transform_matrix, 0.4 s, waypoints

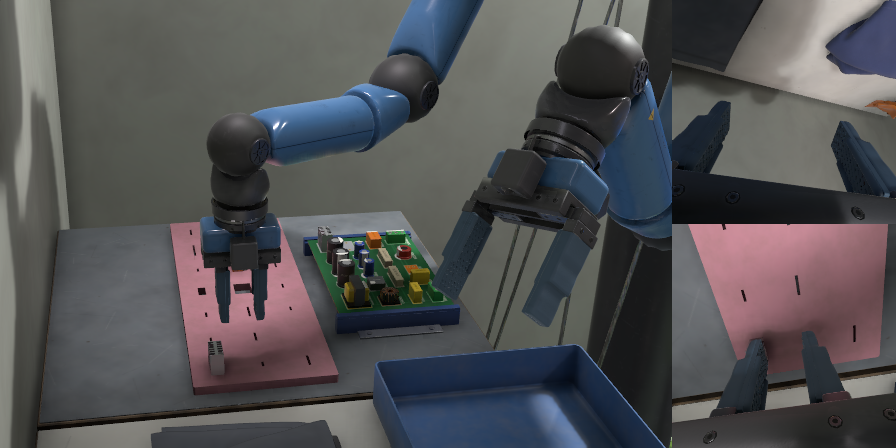R 599 -75 80, -1 0 -100, -93 37 1, 34. L 607 379 315, 65 20 -73, -7 98 20, 94. Base. Camera 1130 908 700, -52 -75 -41, -83 55 3
right matrix: -0.368 -0.930 -0.011 0.599 -0.930 0.368 0.000 -0.075 0.004 0.010 -1.000 0.080; gripper: 0.034
left matrix: -0.756 -0.073 0.651 0.607 0.078 0.977 0.201 0.379 -0.650 0.202 -0.732 0.315; gripper: 0.094
base: 0.000 0.000 0.000

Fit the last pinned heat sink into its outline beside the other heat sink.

right matrix: -0.359 -0.933 0.000 0.642 -0.933 0.359 0.003 -0.062 -0.002 0.001 -1.000 0.065
left matrix: -0.756 -0.073 0.651 0.607 0.077 0.977 0.199 0.379 -0.651 0.200 -0.733 0.315
